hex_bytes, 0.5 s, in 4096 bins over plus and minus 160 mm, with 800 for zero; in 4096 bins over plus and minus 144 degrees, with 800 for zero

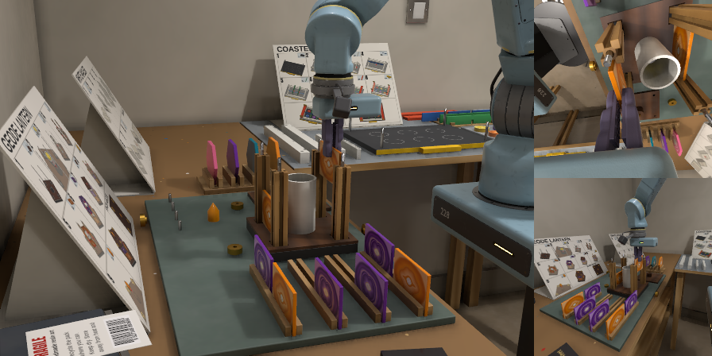R 105 232 937, 0 100 0, -96 0 -26, 4. Base. Camera 406, 0 29 96, 100 0 0

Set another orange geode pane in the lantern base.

805804BA4800800800FFF800800800
